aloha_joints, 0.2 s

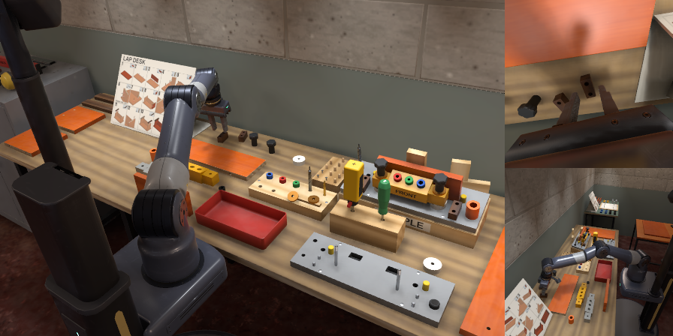R joints -30 74 22 -4 75 21, 683 343 59, 17 3 -98, -17 99 0, 38. Torso joints 440. Base. Camera -488 -740 899, 65 53 -55, 58 -81 -9
[-0.521, 1.294, 0.378, -0.062, 1.306, 0.366, 0.35, 0.440, 0.000, 0.000, 0.000]

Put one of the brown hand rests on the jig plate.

[-0.520, 1.286, 0.392, -0.062, 1.300, 0.366, 0.35, 0.440, 0.000, 0.000, 0.000]
